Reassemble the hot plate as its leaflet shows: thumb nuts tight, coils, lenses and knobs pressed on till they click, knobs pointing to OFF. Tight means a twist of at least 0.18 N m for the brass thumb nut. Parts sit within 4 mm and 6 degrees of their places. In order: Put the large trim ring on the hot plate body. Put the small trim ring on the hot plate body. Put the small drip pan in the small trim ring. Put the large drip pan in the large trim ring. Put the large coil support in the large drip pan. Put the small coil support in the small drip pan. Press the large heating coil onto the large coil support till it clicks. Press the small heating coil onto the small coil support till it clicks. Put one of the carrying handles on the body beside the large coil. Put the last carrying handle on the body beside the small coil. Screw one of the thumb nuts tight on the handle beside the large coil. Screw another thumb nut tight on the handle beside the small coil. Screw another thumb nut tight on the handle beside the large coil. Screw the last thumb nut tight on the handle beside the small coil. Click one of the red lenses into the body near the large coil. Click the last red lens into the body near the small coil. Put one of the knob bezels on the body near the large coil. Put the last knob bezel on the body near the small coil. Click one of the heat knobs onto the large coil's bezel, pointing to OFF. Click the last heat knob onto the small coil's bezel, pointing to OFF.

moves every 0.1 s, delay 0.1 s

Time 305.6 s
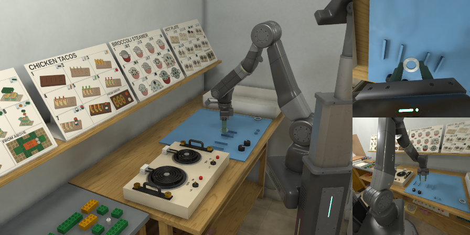C523 R553686640501600500511499599043e591555594

R477492439499497501500
R477492439499497501500
R476492439499498500500
R476491439499498500500
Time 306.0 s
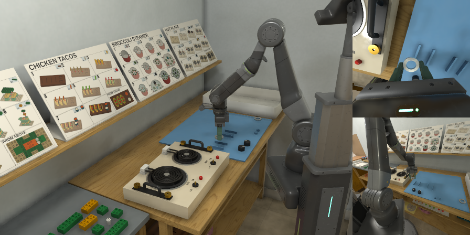C523 R545684617500600501508499600043e592552583

R476492439499497500500
R475492439499497501500
R475491439499498501500
R476491439499498500500
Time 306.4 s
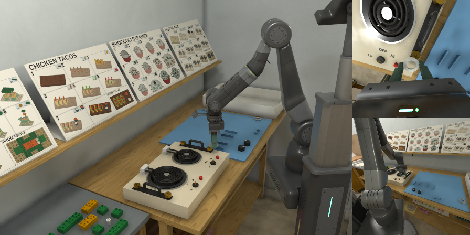C523 R535680590500600501504499600043e592551571

R476492439499497500500
R475492439
R475492440499498500500
R477493443499498500500
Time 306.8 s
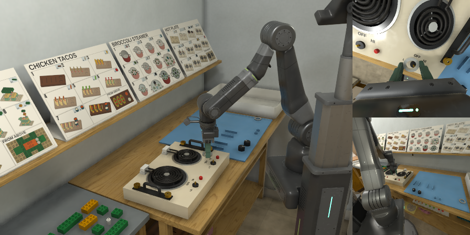C523 R525677564500600501501499600043e590552560

R478494447499498500500
R481496453499498500500
R483499460499498501500
R487504468499498501500
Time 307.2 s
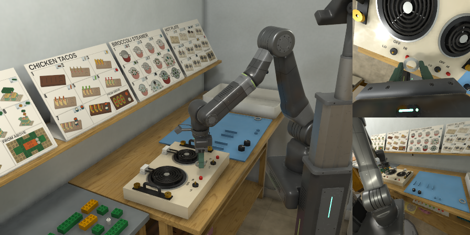C523 R516675538501600501498499600043e585556549

R491507476
R494511484
R496513490
R498512495
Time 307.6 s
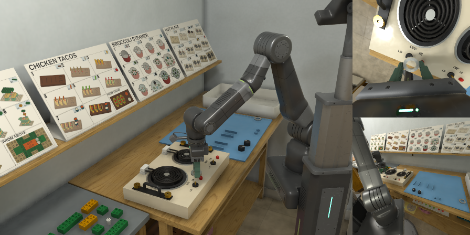C523 R512679528500600500496500600043e580560544

R500510499
R501506501
hold
hold
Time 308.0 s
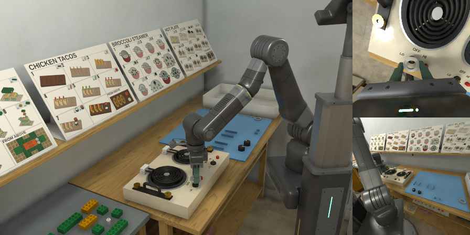C523 R512682527500600500496500600043e579561543

hold
hold
hold
R501500502
hold
R501499502
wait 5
R501505501
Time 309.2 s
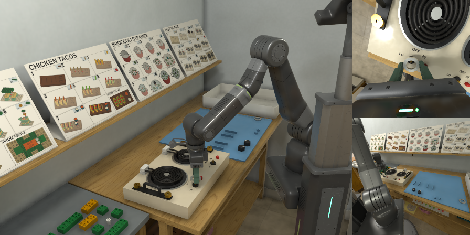C523 R512682528500600500496500600043e579561543

R501510501
R500513501
R501513501
R501511501
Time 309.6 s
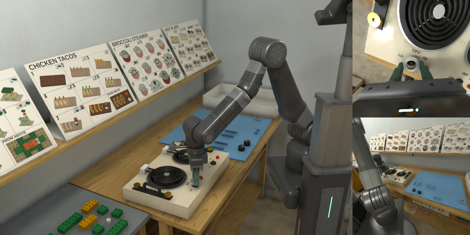C523 R511687528500600500496500600043e576563542

R501507501
R501503501
hold
hold
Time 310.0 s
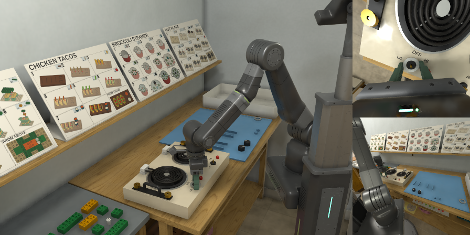C523 R512690528500600500496500600043e575564541

R501499501500500500512
hold
hold
hold
hold
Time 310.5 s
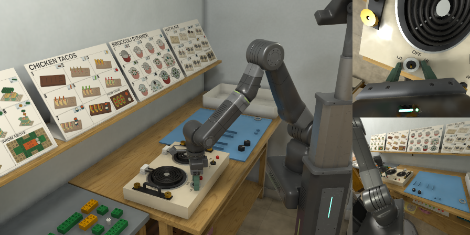C523 R512690528500600500496500600055e575564541

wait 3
R501491501
R502482504
R509479515500499500500
R516482527500497500500
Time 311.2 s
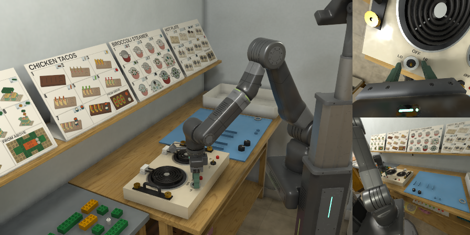C523 R512686528500600500496500600055e577562542

R525489541500495500500
R530495550500493500500
R533499555500493500500
R533501555500493500500
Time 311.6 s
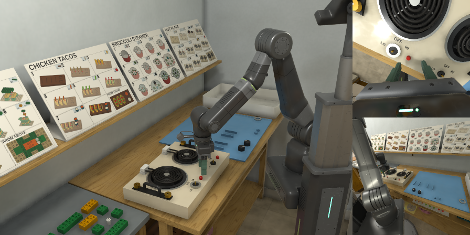C523 R521681544500600500489500599055e585556552

R533501555501493500500
R533501555501493500500
R533501555501494500500
R533502555500494499500
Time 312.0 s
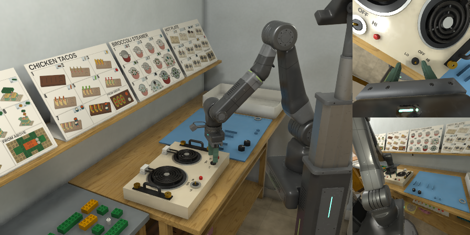C523 R534682568499600500479500598055e593551562

R533502555501493499500
R533501556501493500500
R533501556501493500500
R533501555501493500500
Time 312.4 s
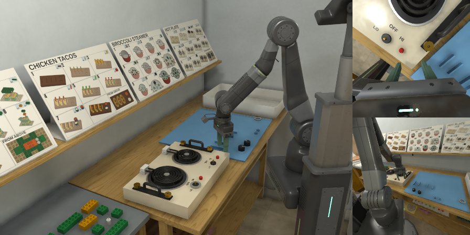C523 R547682592500600499470500595055e598549572

R533502555501493500500
R533502556501494500500
R533501556501494499500
R533501555501493499500
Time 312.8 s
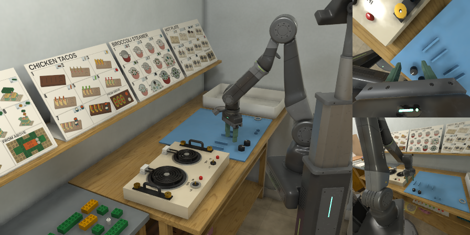C523 R561683616499600499460500592055e602548582

R533502555501493499500
R532502556501493500500
R532501556501493500500
R533501556501493499500
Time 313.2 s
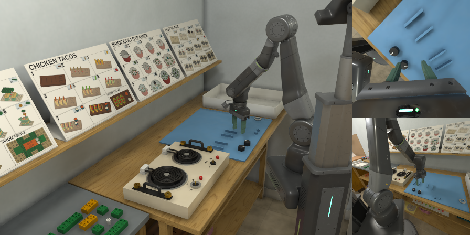C523 R576684642499600499450500587055e604551597

R533502556501493499500
R533502556501493499503
R533501555501494499500
R533501555501494500500
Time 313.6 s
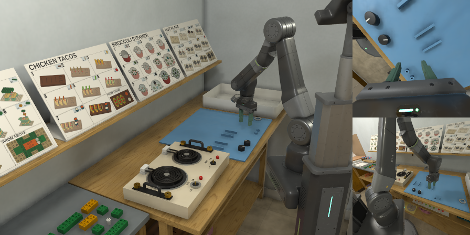C523 R589685666500600499441501581055e607555612

R532501556501493500500
R532502555501493499500
R531502552501494499500
R529502548501494500500
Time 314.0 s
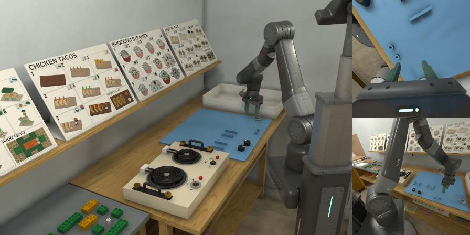C523 R601685687500600499435500576058e610560623

R525503542501494500500
R521505535501494500500
R517507528
R514509521500498500500
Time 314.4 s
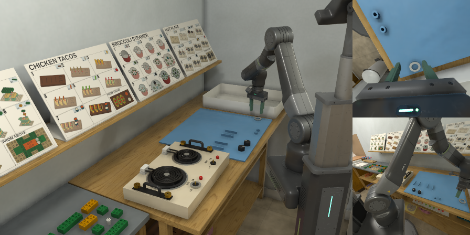C523 R612687706500600500428500570058e614568635

R509511514
R506513510
R503512505
R501510501501500499500
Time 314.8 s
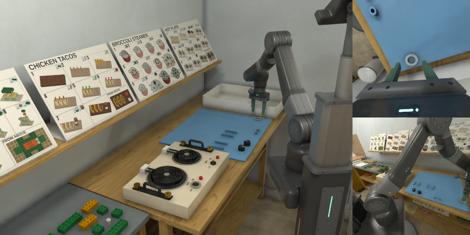C523 R616692713499600499427500568058e615574643

R500505499
R500502499
hold
hold
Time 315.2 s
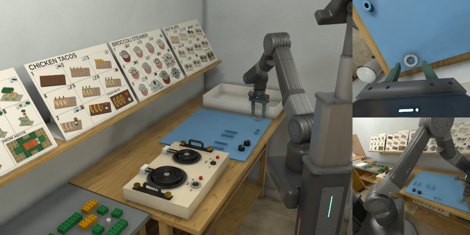C523 R616695714500600500427500568058e615575644

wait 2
R500499498
hold
R500499498
hold
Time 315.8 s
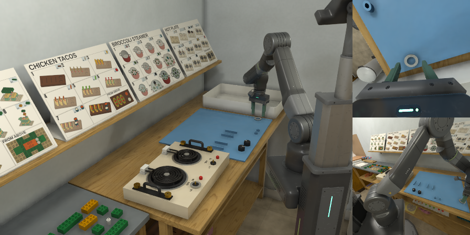C523 R616695713500600500427500568058e615575644

R500499499
hold
R500502499
R501507499500500501500
R501511499
R501512499
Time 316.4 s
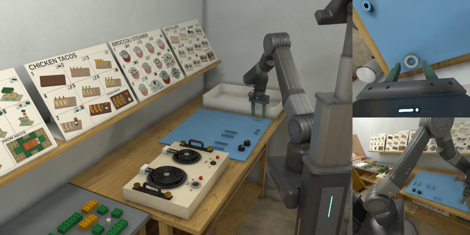C523 R616697713500600500427500568058e615576645

R500511499
R500509499
R500505499
hold
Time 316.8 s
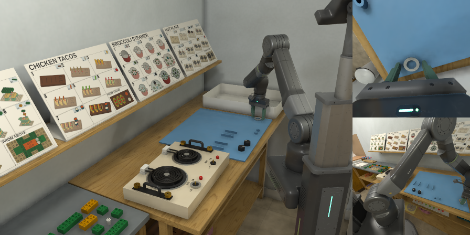C523 R616701713500600500427500568058e615578647

hold
R501499500500499500460
R501500500500499500460
R500500499500500500460
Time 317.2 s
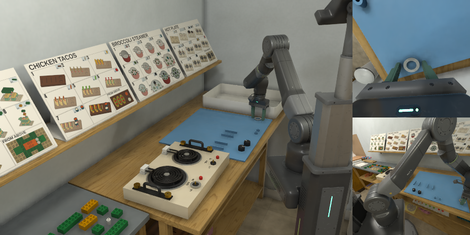C523 R616702713500600500426500568058e615578647

R500499499
R500499499500500500460
hold
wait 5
R499490497
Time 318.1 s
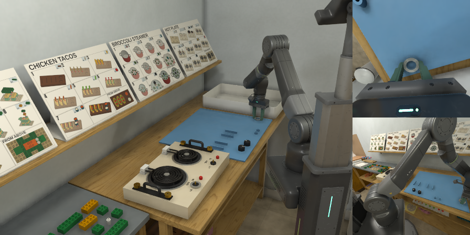C523 R616702713500600500426500568040e614578647

R497483493501501500500
R488483479501503500500
R479488464500506500500
R472490453499508500500
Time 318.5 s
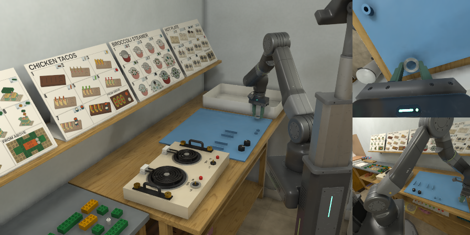C523 R614697709500600501428499569040e614574642

R469491447499508500500
R468491444500508500500
R467491444500509500500
R467491444499509500500
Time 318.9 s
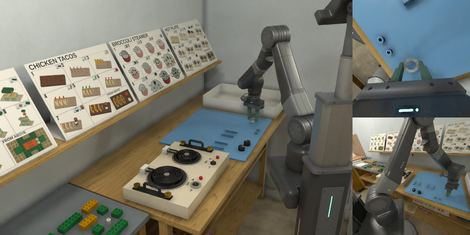C523 R601693688500600501437499577040e608564628

R468491445499508501500
R468491445499508501500
R468492444499509500500
R467492444500509500500
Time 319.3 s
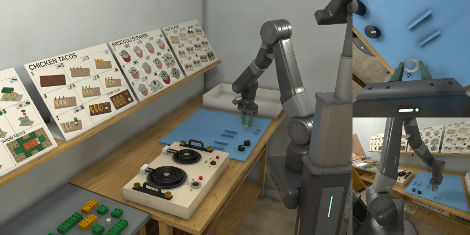C523 R588690664500600500447500585040e603556611

R467491444500509501500
R467491445499508501500
R467491445499508501500
R467492445499509500500
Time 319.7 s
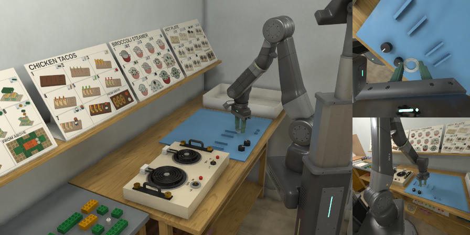C523 R574686639500600501459499591040e601551595

R467492445499509500500
R467492445499508501500
R467491445499508501500
R467491445499509501500
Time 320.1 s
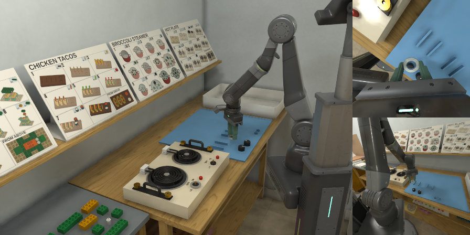C523 R559682612500600501472499596040e602548579

R467491446499509501500
R469492448499508500500
R471492452499507500500
R474493458499507500500
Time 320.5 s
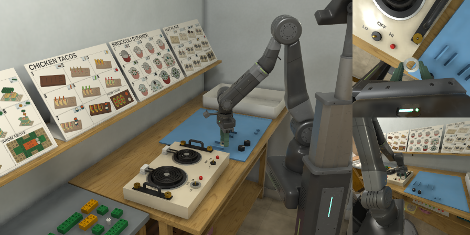C523 R547679592500600501483499599040e601548572

R476495463499506501500
R480498468499506501500
R483501472499506500500
R487504479
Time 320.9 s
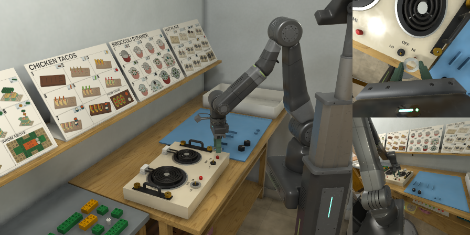C523 R537678574500600501494499600040e596550564

R491507486
R496509493
R499510498
hold
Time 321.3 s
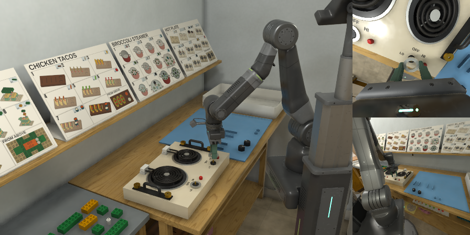C523 R533680568500600500496500600040e593551562

R501501501
hold
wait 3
R501500501
R501500502
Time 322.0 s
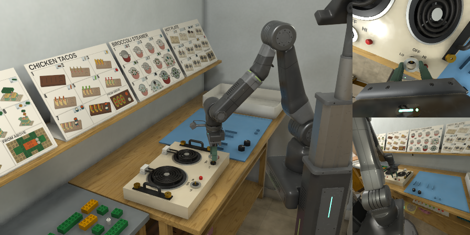C523 R533682568500600500496500600040e591552562

hold
R501500501
hold
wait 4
R501505500
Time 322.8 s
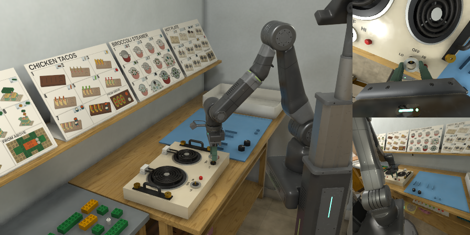C523 R533682569500600500496500600040e591552562

R501510500
R500513500
R500513501
R501511501
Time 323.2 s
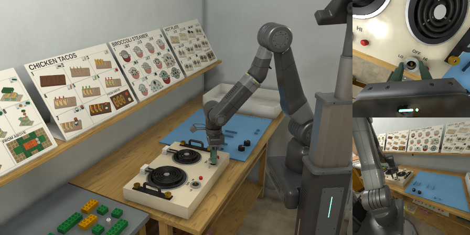C523 R533688568500600500496500600040e587554561

R502508501
hold
hold
hold
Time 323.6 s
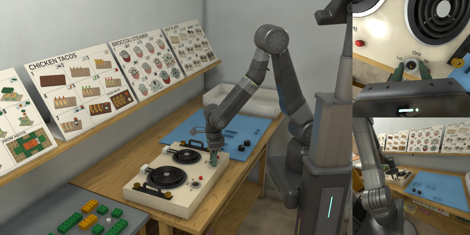C523 R533690569500600500496500600040e585554561

R501500500500500500515
hold
hold
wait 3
R501490501
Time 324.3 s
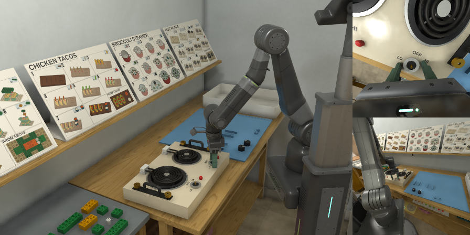C523 R533690568500600500496500600055e585555561

R503481504500501500500
R511479514500504501500
R521484525500507500497
R532492538500512500500
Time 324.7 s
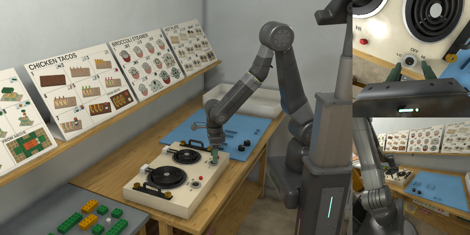C523 R536683572500600500500500600055e594550565

R538499547500516500500
R541502550500517500500
R542504550500517500500
R542505550501517500500
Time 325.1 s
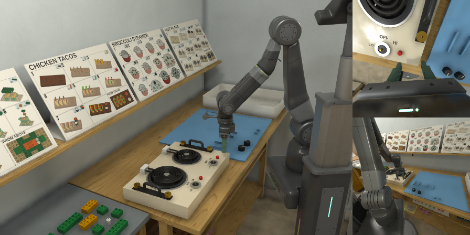C523 R549682589500600499519501598052e600548571

R542504550501517499496
R540504548501516499500
R537504544501514500500
R533503539501512500500
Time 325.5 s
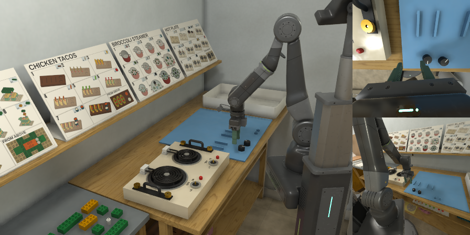C523 R566684611500600499543501590048e605547580

R529503534501511499500
R524504530501511499500
R521506526501511499500
R517508520501507500500
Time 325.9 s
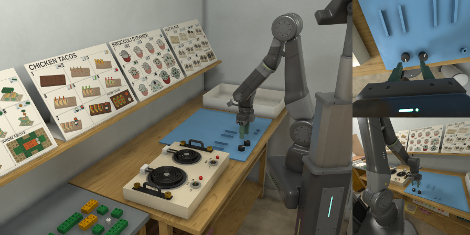C523 R580686627499600500560501580048e606548589

R512509515501503500500
R507510508
R503509504
R501506501
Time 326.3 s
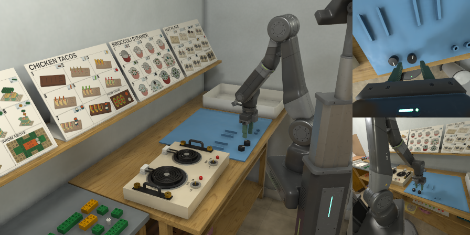C523 R584690633500600500564500577048e604550594

hold
R501500499
hold
hold
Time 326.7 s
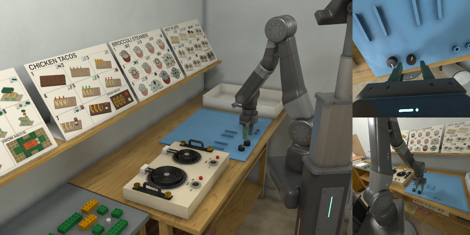C523 R584691633500600500564500577048e603550595

hold
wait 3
R500506499499504500500
R500513499499507500500
R500517500500505500500
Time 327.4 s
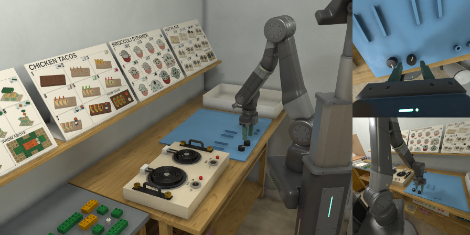C523 R584693633500600500567500575048e602551595

R501516500500502500500
R501513499
R501509499
R500505500
